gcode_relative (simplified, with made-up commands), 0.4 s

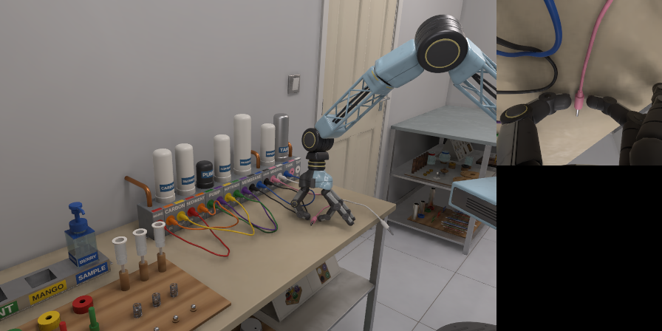R 372 596 808, -20 8 -98, -60 -80 5, 24, tips 0 -25 158, 30 124 157, 0 22 160, -30 125 157. Base. Camera -698 1157 1415, 91 -27 -33, -29 -96 0

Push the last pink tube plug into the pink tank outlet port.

G91 G1 X0.2 Y0.1 Z-5.2 A0.0 B0.0 C0.0 S10.9
M100 (thumb) 0.0 2.6 -0.1
M100 (middle) 0.0 -5.9 0.0
